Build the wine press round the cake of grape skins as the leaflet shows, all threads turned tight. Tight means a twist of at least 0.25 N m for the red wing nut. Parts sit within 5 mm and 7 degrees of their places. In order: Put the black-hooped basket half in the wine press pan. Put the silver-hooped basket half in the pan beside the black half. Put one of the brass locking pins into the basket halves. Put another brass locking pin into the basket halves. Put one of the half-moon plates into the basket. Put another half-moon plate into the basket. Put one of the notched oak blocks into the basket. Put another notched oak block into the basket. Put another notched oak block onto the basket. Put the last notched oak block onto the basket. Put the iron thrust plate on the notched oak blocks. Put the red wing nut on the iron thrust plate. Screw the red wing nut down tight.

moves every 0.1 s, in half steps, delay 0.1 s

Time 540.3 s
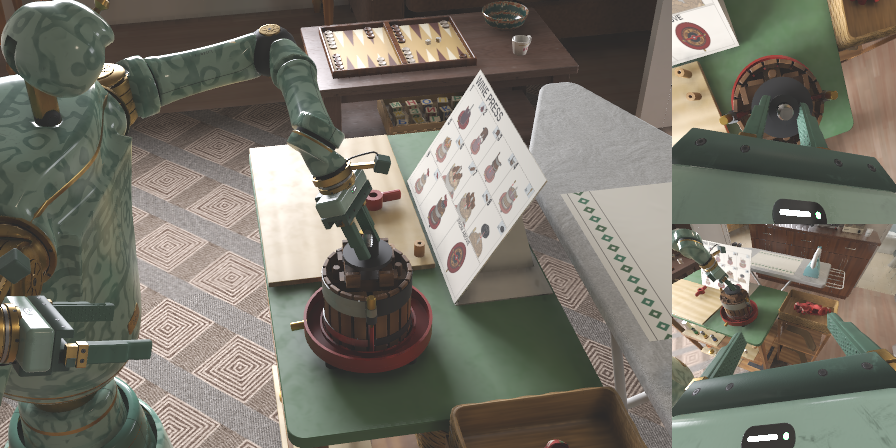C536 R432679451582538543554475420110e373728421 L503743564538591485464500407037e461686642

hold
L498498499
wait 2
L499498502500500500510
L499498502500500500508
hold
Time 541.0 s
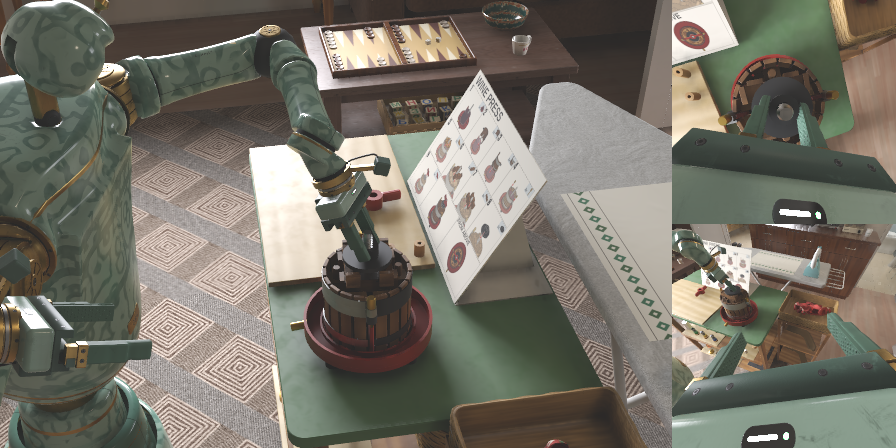C536 R432679451582538543554475420110e373728421 L503743564538591485464500407047e461686642

hold
L500498500
L498482499
L500460500
L499430507500494503500
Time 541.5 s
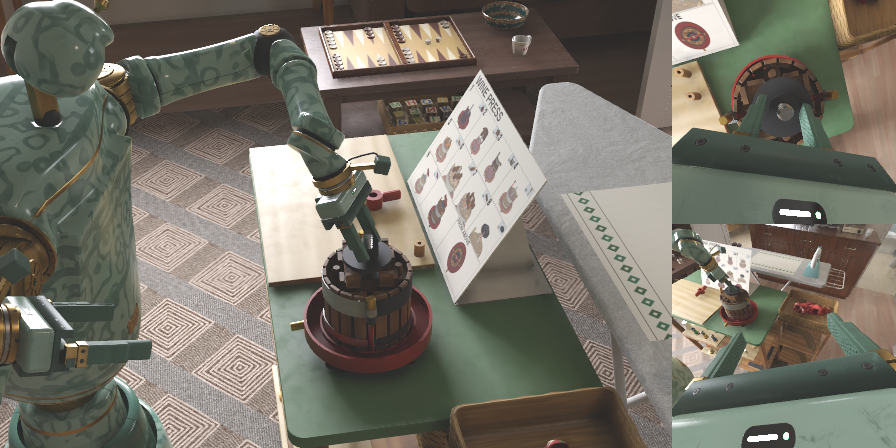C536 R432679451582538543554475420110e373728421 L503740564538591485464500407045e461684642

L499414523502488507500
L499428557504486511500
L502462591504484511509
L504498610504482511500
L505524616504482511500
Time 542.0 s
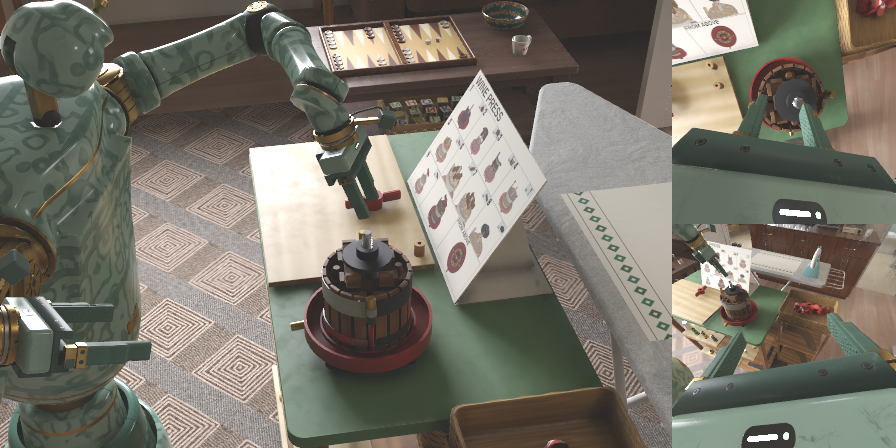C536 R432679450582538543554475420110e373728421 L504725578533594491474499403054e455677651

L506536614503482513500
L504538613503482513500
L504540613503482513500
L506540612502482510500
L506540612502482510500
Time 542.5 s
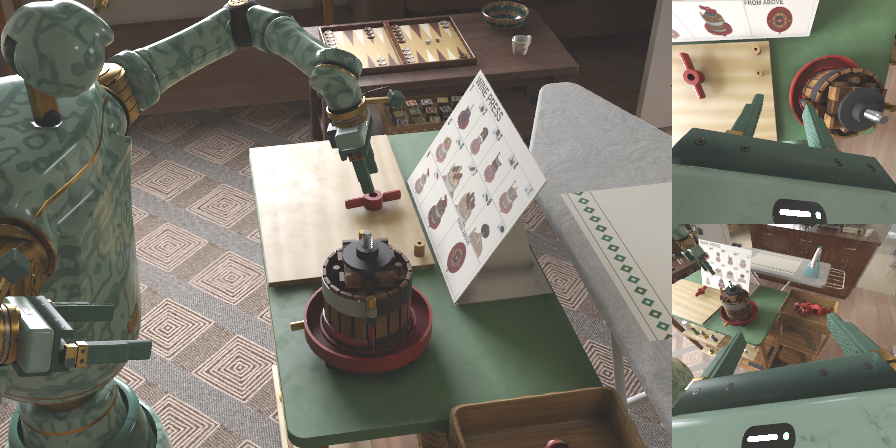C536 R432679451582538543554475420110e373728421 L505735608524597497490499400054e443683666

L504538610501484511500
L504538610501484511500
L506538612501482511500e469510524
L504538610501482511500e479504516
L506538612501482511500
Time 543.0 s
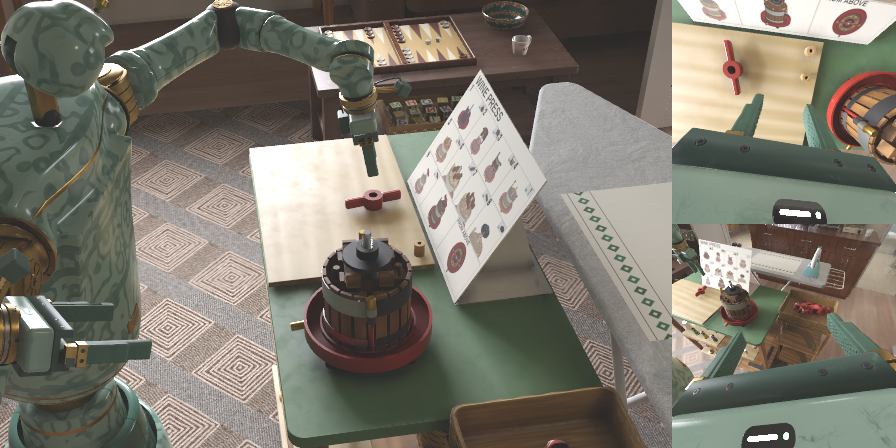C536 R432679451582538543554475420110e373728420 L507746638514599501506500400054e435686673

L505548603499482510500
L503562593498482512500
L503582568498482512500
L501598540499484510500
L500598516499488507500
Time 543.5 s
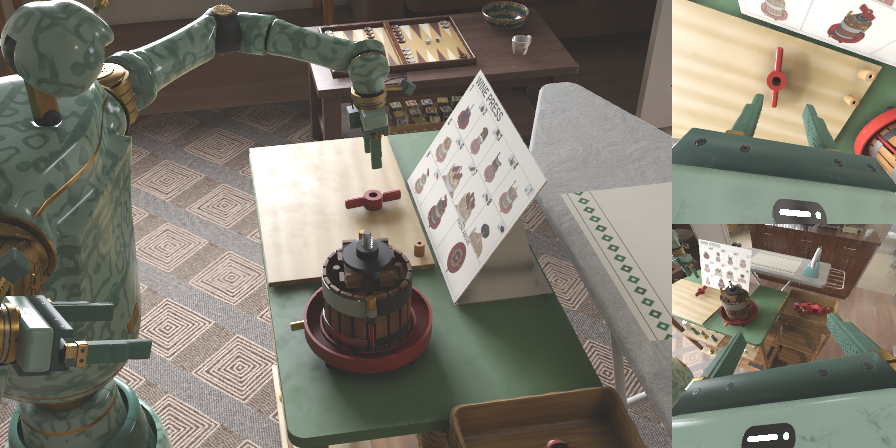C536 R432679451582538543554475420110e373728421 L507762661503600500522500403054e437693672

L500580503499490504500
L500546497
L498516499
hold
hold
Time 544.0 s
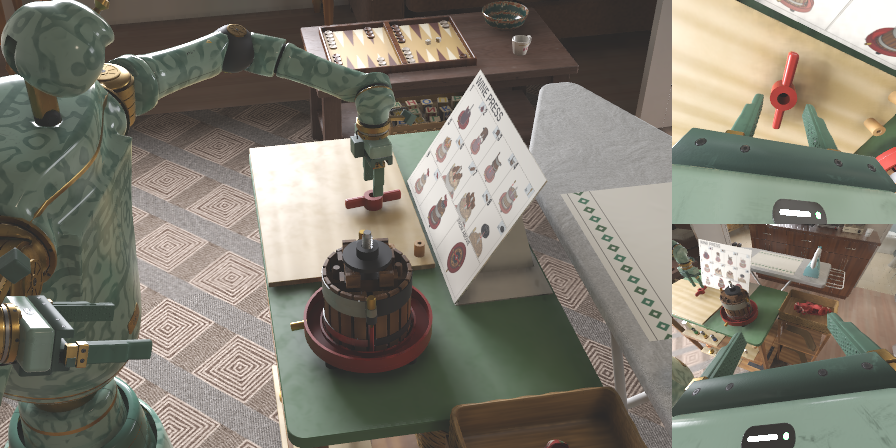C536 R432679451582538543554475420110e373728421 L507776662500600500528500404054e439698670

L500516500
L500532500
L500542500500502500500
L500542500
L499532502501500498500
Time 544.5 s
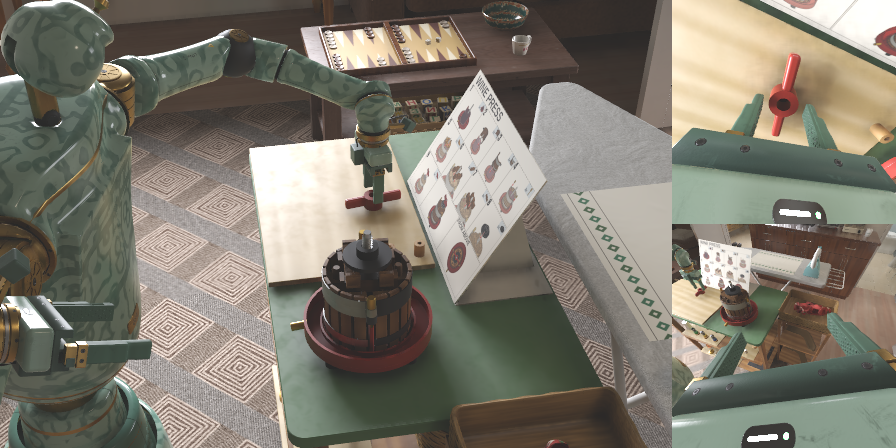C536 R432679451582538543554475420110e373728421 L507783662499600500527500404054e441701668

L500518500
hold
L500500500
L499500502500500500460
L499500502500500500460
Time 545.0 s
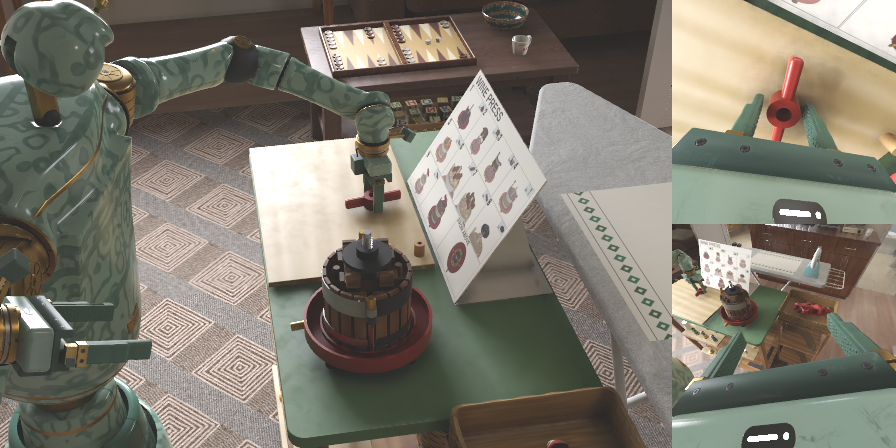C536 R432679451582538543554475420110e373728421 L507787662500600500527500404054e441703668

L500498500500500500460
L498498499500500500490
L500496500500500500490
L500486500500500500490
L500472500
L498454499
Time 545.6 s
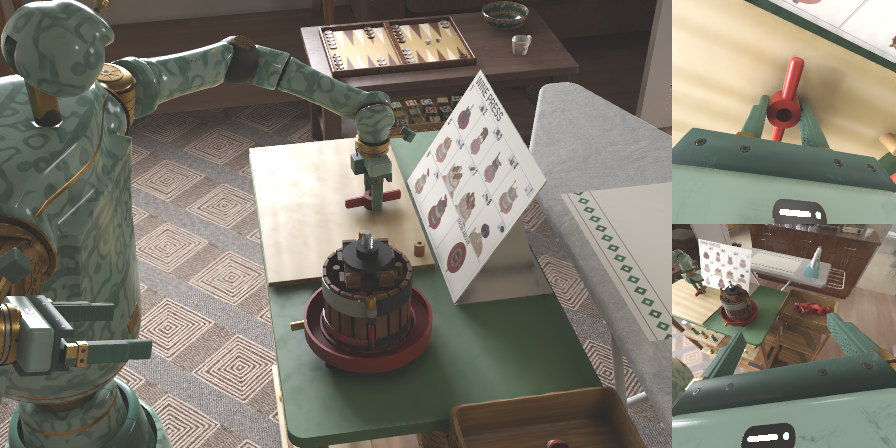C536 R432679451582538543554475420110e373728421 L507786662500600500527500404040e440701668

L498444499
L498460499
hold
L500496500
hold
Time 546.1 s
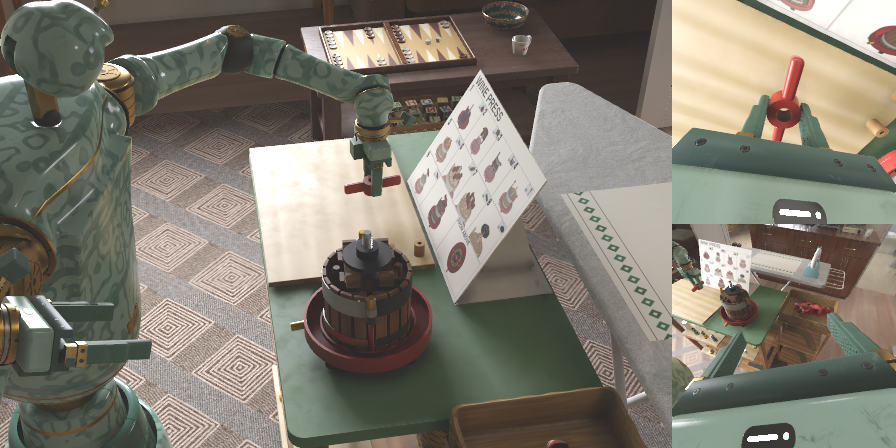C536 R432679451582538543554475420110e373728421 L507778662500600500527500404040e439698670

L500490497
L499468489
L498444475
L495432444
L493436415
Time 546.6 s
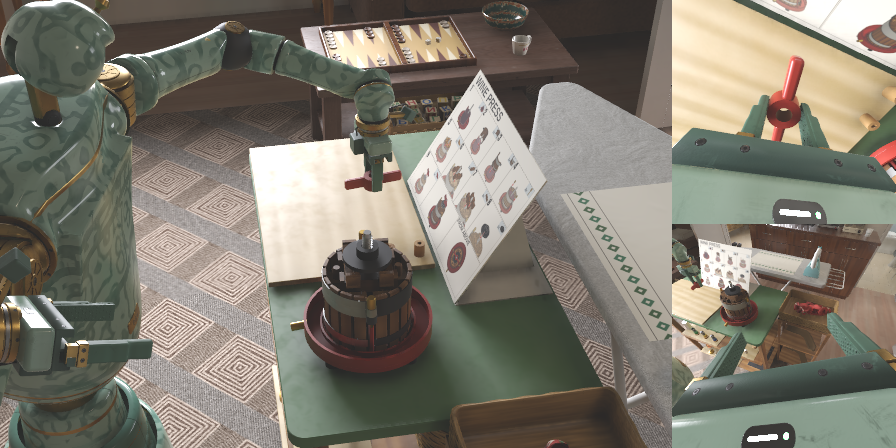C536 R432679451582538543554475420110e373728421 L507770659500600501527500404040e438694671

L492440397
L493444393
L493446393e528474476
L493444390e534472469
L492446391e534472466
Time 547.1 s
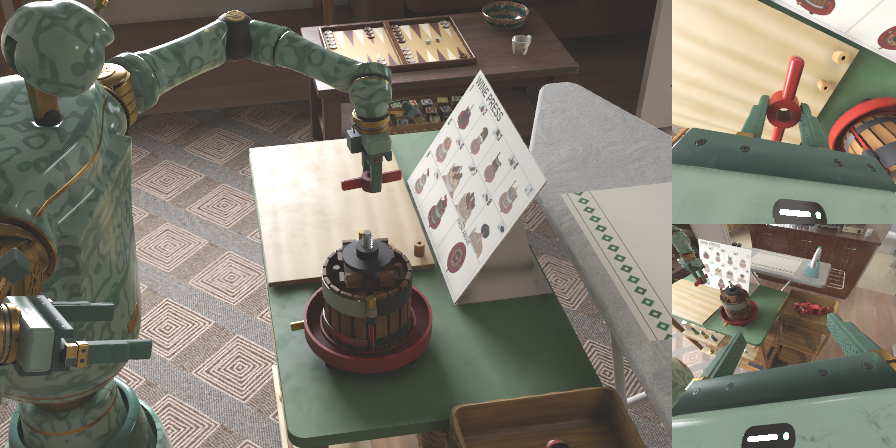C536 R432679451582538543554475420110e373728421 L506756632500600501527500404040e444688666

L493446393
L492448394
L493446393
L493446393
L493446393
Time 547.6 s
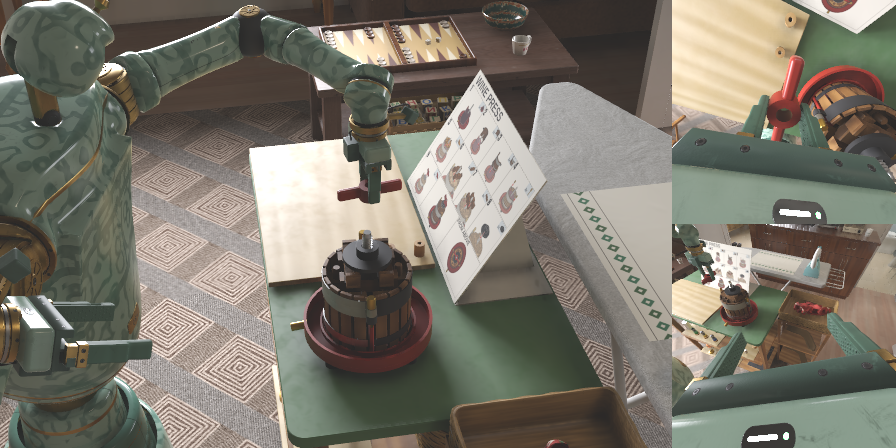C536 R432679451582538543554475420110e373728421 L504742604500600500527500404040e454682654

L493446393
L493446393
L493448393
L492454397
L493476415
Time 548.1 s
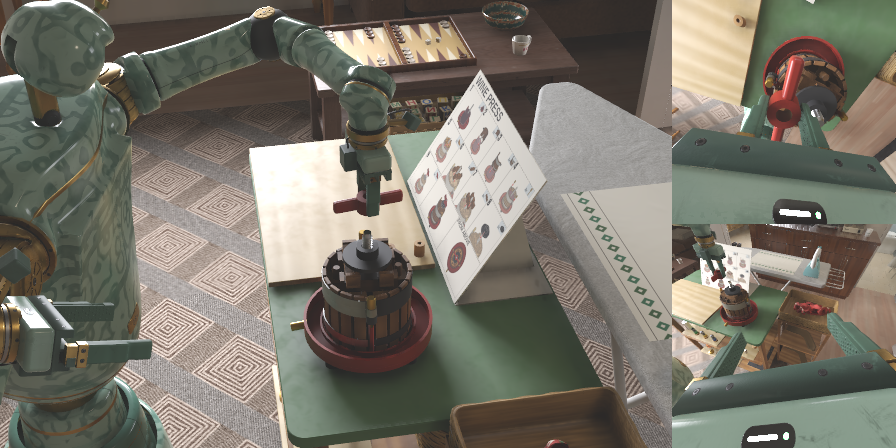C536 R432679451582538543554475420110e373728421 L503729576500600500528500404040e463675634

L496500439
L499508470
hold
L499498502
hold
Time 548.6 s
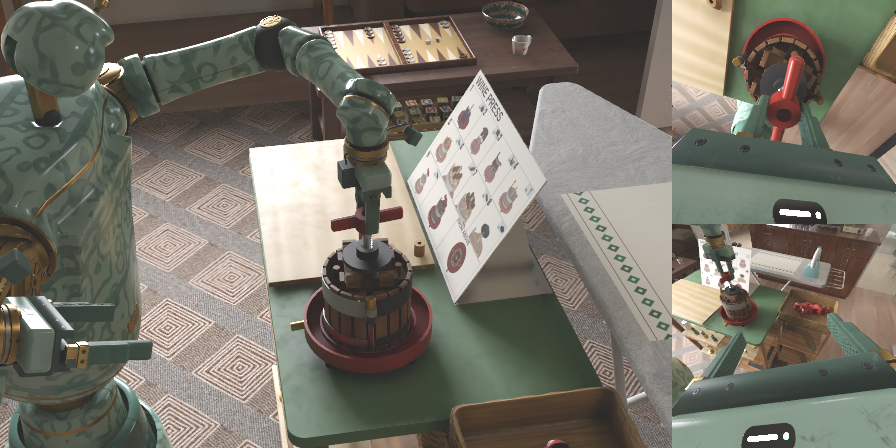C536 R432679451582538543554475420110e373728421 L502729565500600500528500404040e465675627

hold
hold
L499498502
L499500502
L499504502
L499508502
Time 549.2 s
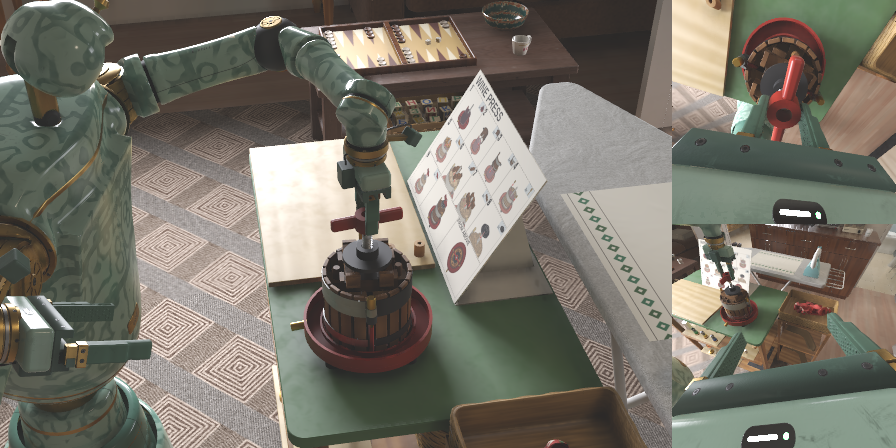C536 R432679451582538543554475420110e373728421 L502729565500600500527500404040e465676627

L499508502
L500508503
L500508500
L500508500
L500506500
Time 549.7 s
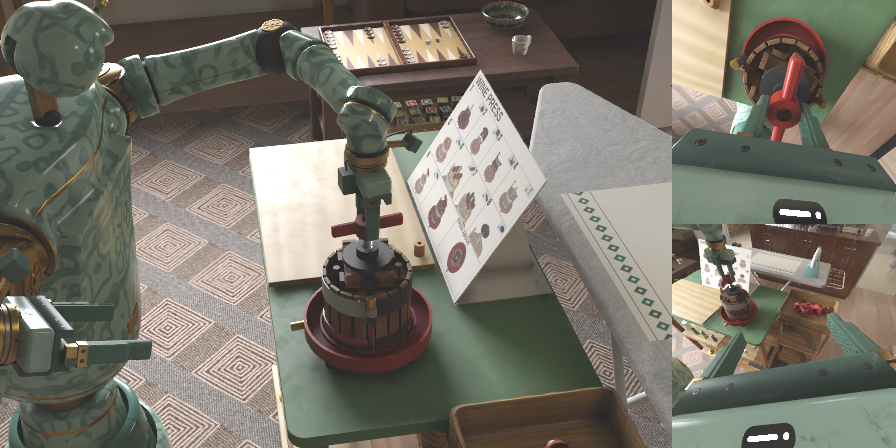C536 R432679451582538543554475420110e373728421 L502733565500600500527500404040e465677628

L499506502
L499504502500522500500
L499496502500500500500
hold
hold
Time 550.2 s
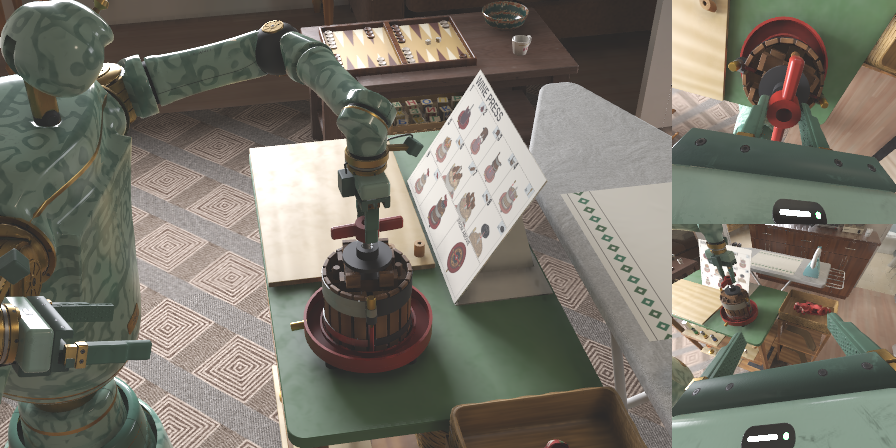C536 R432679450582538543554475420110e373728421 L502733565500600500527500404040e465678628

hold
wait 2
L499498502500542500500
L499498502500584500500
L499498502500604500500
L499498502500606500500
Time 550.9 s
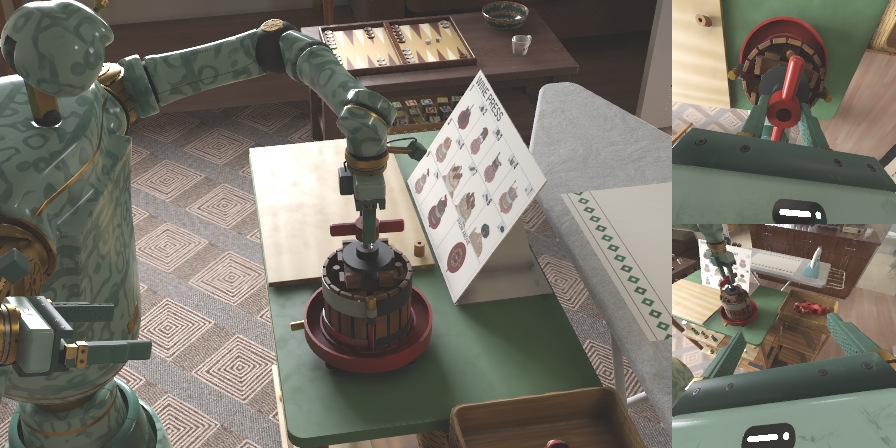C536 R432679450582538543554475420110e373728421 L502733565500600500490500401040e465676627

L499498502500606500500
L499498502500606497500
L499498502500606497500
L500498503500600500500
L500498503500564500500
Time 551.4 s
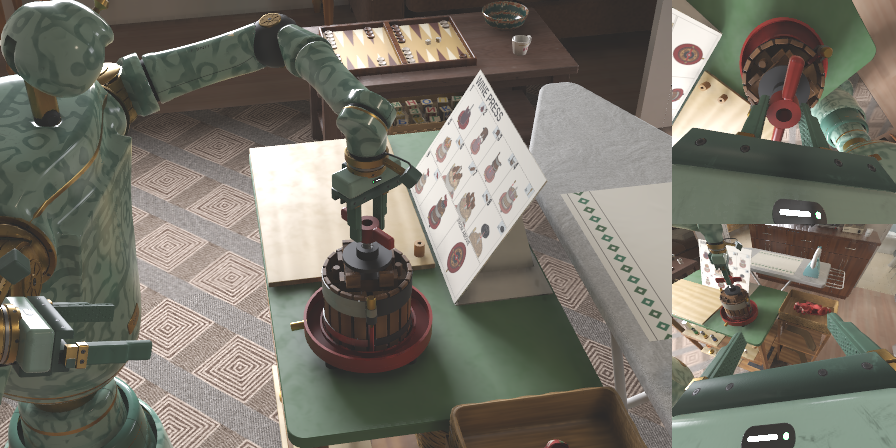C536 R432679450582538543554475420110e373728421 L502733565500600500413500451040e464673627

hold
hold
hold
L499496502
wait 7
L499498502500500500540
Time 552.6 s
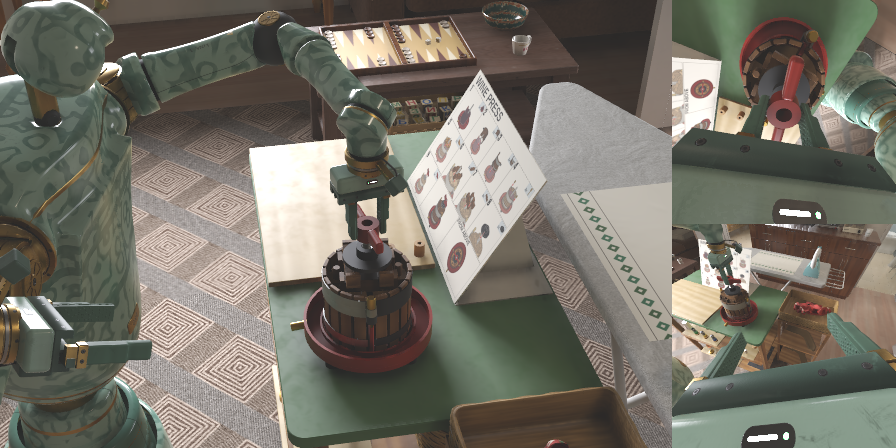C536 R432679450582538543554475420110e373728421 L502734565500600500405500469040e464673627

L499498502500500500540
L497500500500500500540
L498500499500500500530
hold
hold
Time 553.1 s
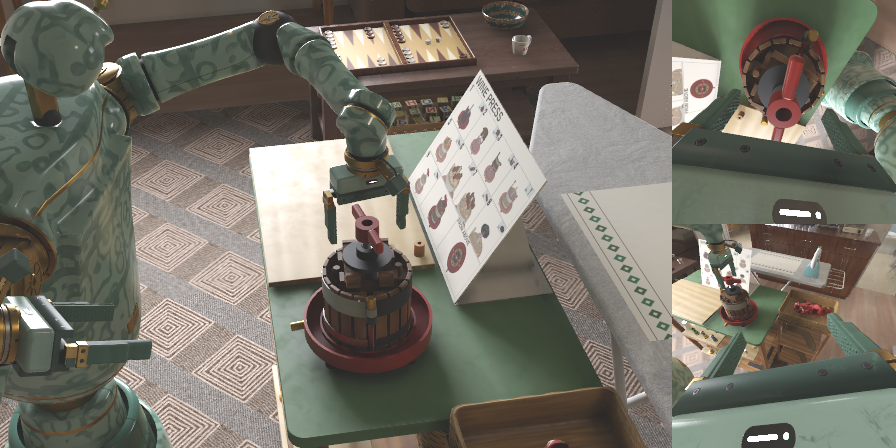C536 R432679451582538543554475420110e373728421 L502733565500600500405500469110e464673627

L500498497
L497496482501498498500
L491496467501496498500
L479496454500494500500
L464498446500494500500
L454500446500492500500
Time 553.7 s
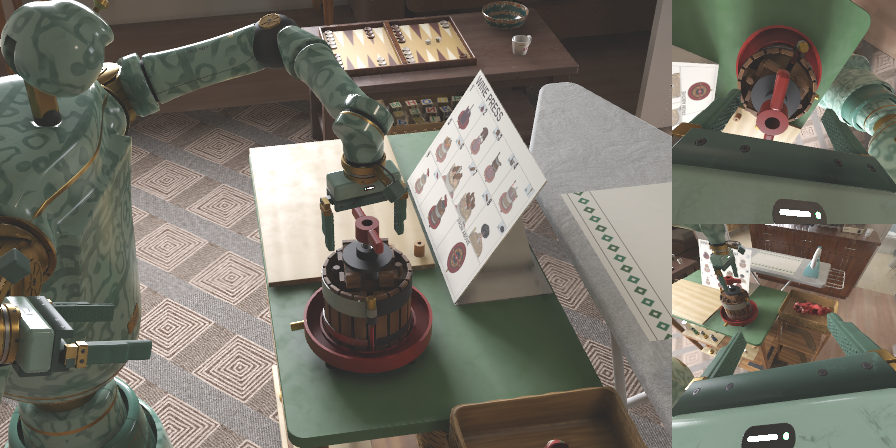C536 R432679451582538543554475420110e373728421 L499733557500600500406500466110e465672621

L448500454500490500500
L439500473500490500500
L433500493499490502500
L438500518499490502500
L451500540500490500500
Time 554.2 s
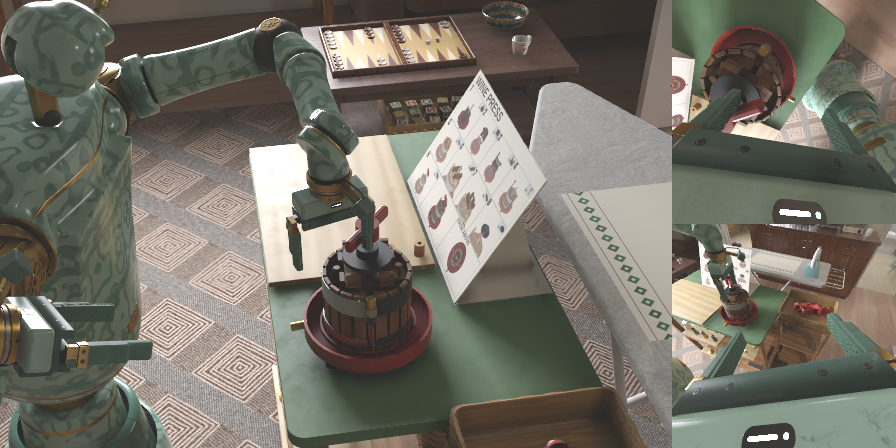C536 R432679450582538543554475420110e373728421 L484733550501600500410501457110e465672621

L471500557500490500500
L491500563500490500500
L517500561500490503500
L540502552500490503500
L558502533500490500500
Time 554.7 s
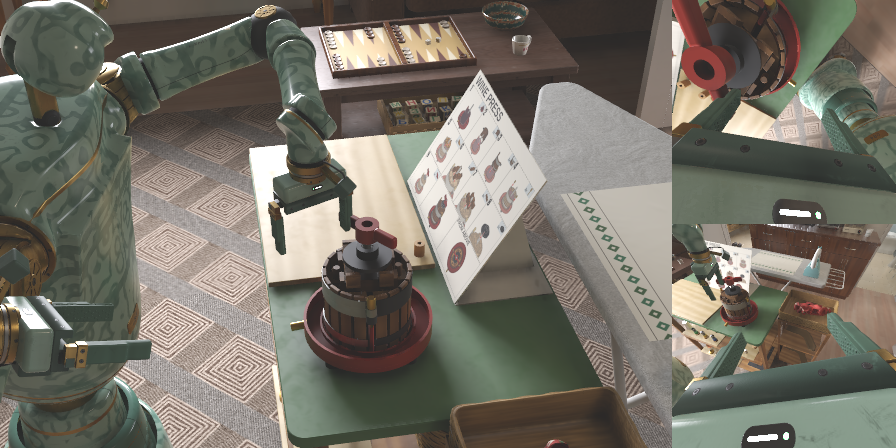C536 R432679451582538543554475420110e373728421 L482733564500600500414500450109e462673635

L568502512501490498500
L568500487501490498500
L562500463500490500500
L546500445500490500500
L527500434501490498500
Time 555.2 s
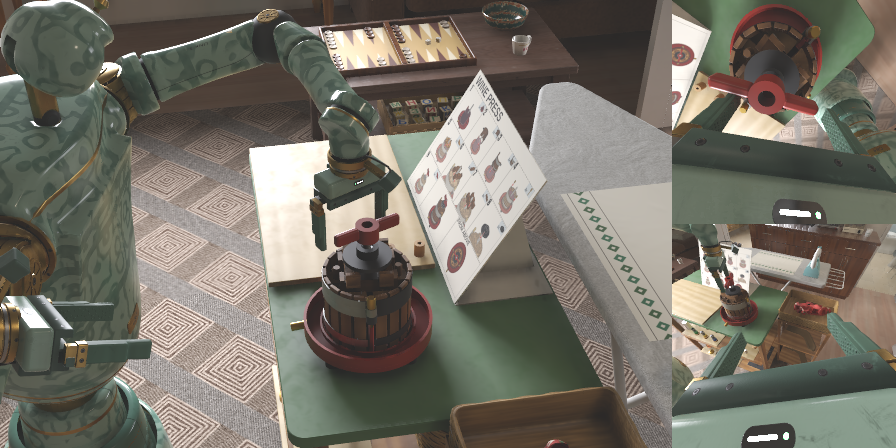C536 R432679451582538543554475420110e373728421 L498734562500600500419500442110e465674624

L501500428500490497500
L478500432498490499500
L457500448498490499500
L442502467498492499500
L434500492498492499500
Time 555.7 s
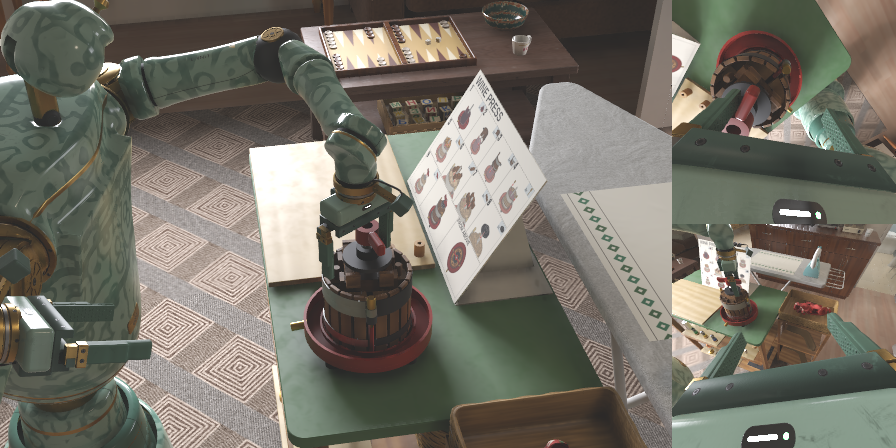C536 R432679451582538543554475420110e373728421 L495734546500600500425500434110e467674613

L437500515500490500500
L451500537500490500500
L465500554500490500500
L491500563500490500500
L514500564502490501500
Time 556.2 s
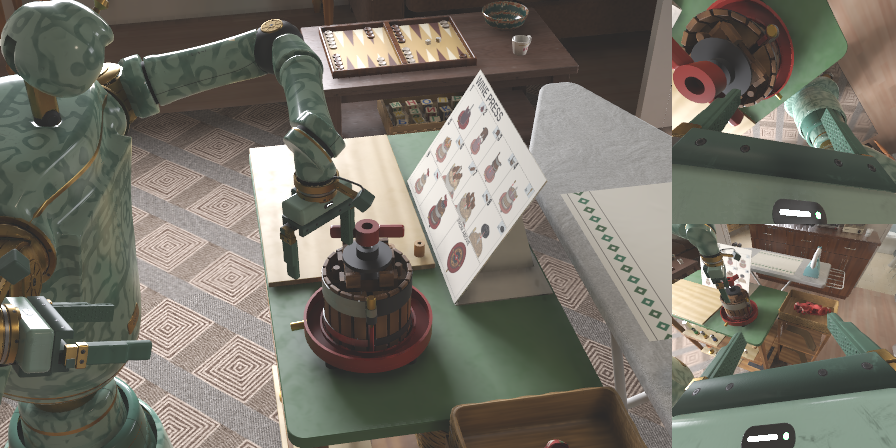C536 R432679450582538543554475420110e373728421 L482735553501600500430501428110e465674626

L537502555500488503500
L556502539502488501500
L567502517500490500500
L570500494500490500500
L564500467500490500500
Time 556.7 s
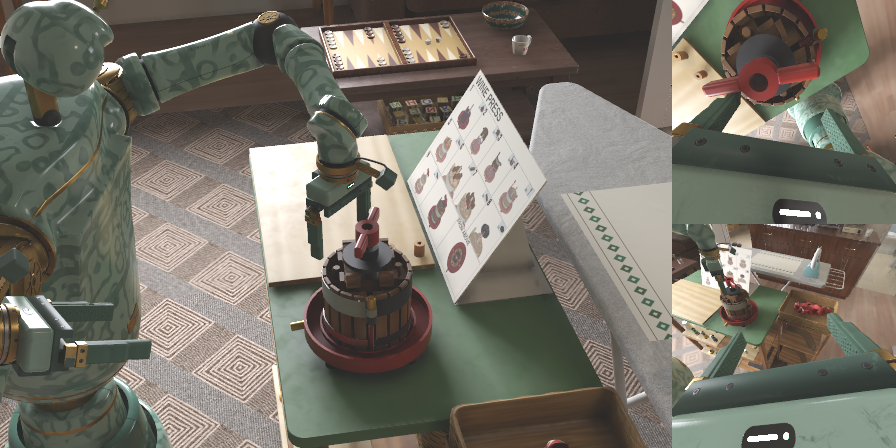C536 R432679451582538543554475420110e373728421 L495735563500600500438500422110e465675628

L551500449501490498500
L531500435501490498500
L508500428501490498500
L481500432498490499500
L460500445498490499500
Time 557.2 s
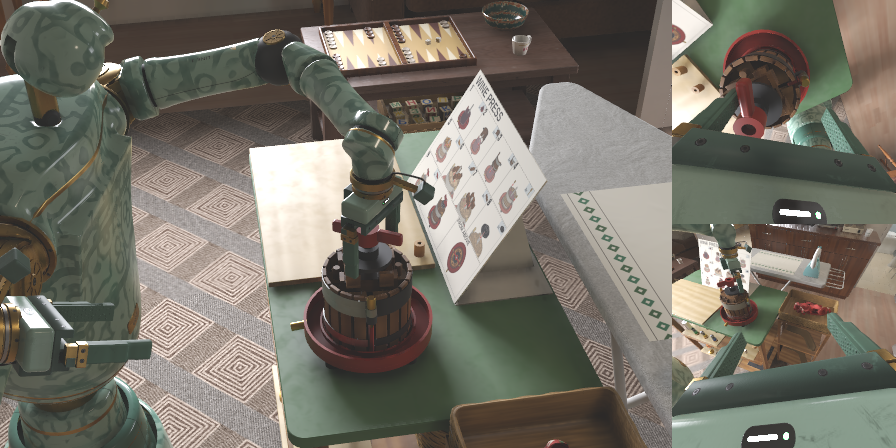C536 R432679451582538543554475420110e373728421 L503735549500600501446501416110e467676610

L445500467498490499500
L436500486500492500500
L439500514500490500500
L448500534500490500500
L466500553500490500500
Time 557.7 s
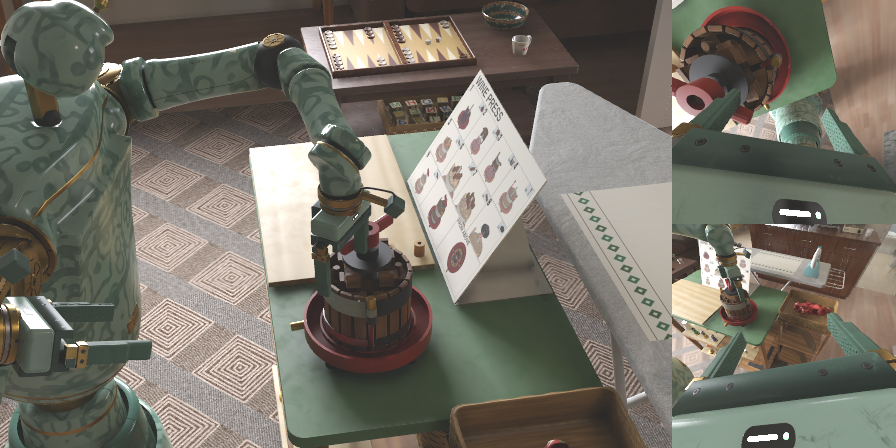C536 R432679450582538543554475420110e373728421 L489736544501600500453501412110e467676615

L486502564500490500500
L512502567499490502500e492512559
L534502560500490503500
L555500543502490501500
L567500522502490501500
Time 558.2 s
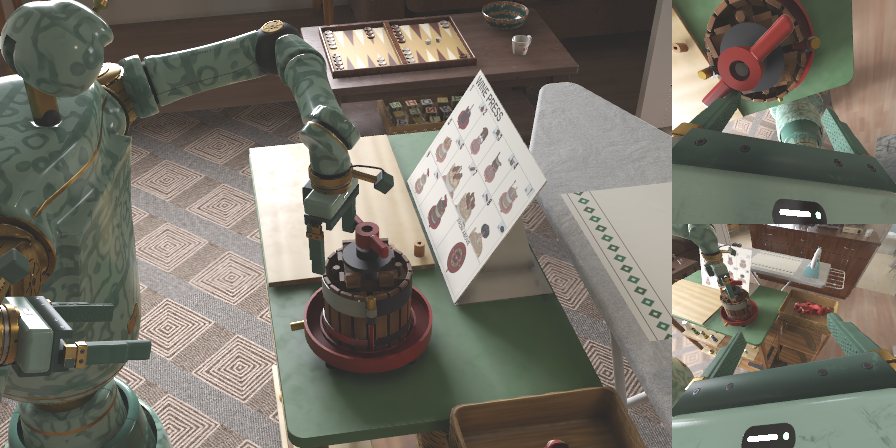C536 R432679451582538543554475420110e373728421 L491736559500600500461500408109e465677627

L571500497500490500500
L566502474501490498500
L554500454501490498500
L536500439500490497500
L511500431500490497500
